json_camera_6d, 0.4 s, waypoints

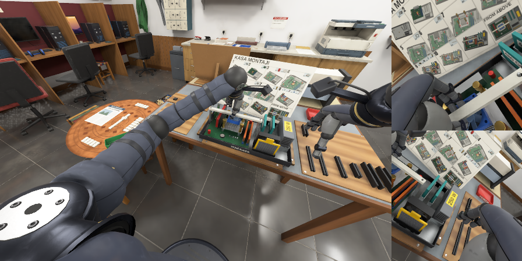R 332 23 368, 0 73 68, 44 -61 66, 96, tips 15 -12 123, 21 106 124, 4 106 125, -13 107 122, -28 104 102. L 181 -80 611, 0 73 68, -41 62 -67, 14, tips 15 -31 125, 24 -60 125, 6 -60 125, -10 -40 66, -21 -40 59. Base. Camera 1263, 0 -73 -68
{"right": {"position": [0.332, 0.023, 0.368], "rotation": [-0.899, -0.298, 0.322, 0.438, -0.610, 0.660], "gripper": 0.096, "thumb": [0.015, -0.012, 0.123], "index": [0.021, 0.106, 0.124], "middle": [0.004, 0.106, 0.125], "ring": [-0.013, 0.107, 0.122], "little": [-0.028, 0.104, 0.102]}, "left": {"position": [0.181, -0.080, 0.611], "rotation": [0.910, 0.281, -0.304, -0.414, 0.618, -0.669], "gripper": 0.014, "thumb": [0.015, -0.031, 0.125], "index": [0.024, -0.060, 0.125], "middle": [0.006, -0.060, 0.125], "ring": [-0.010, -0.040, 0.066], "little": [-0.021, -0.040, 0.059]}, "base": [0.000, 0.000, 0.000]}

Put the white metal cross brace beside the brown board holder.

{"right": {"position": [0.332, 0.023, 0.368], "rotation": [-0.899, -0.297, 0.322, 0.438, -0.610, 0.660], "gripper": 0.096, "thumb": [0.015, -0.012, 0.123], "index": [0.021, 0.106, 0.124], "middle": [0.004, 0.106, 0.125], "ring": [-0.013, 0.107, 0.122], "little": [-0.028, 0.104, 0.102]}, "left": {"position": [0.182, -0.086, 0.606], "rotation": [0.910, 0.281, -0.304, -0.414, 0.618, -0.669], "gripper": 0.000, "thumb": [0.018, -0.061, 0.112], "index": [0.021, -0.045, 0.120], "middle": [0.005, -0.048, 0.119], "ring": [-0.010, -0.040, 0.062], "little": [-0.020, -0.040, 0.055]}, "base": [0.000, 0.000, 0.000]}
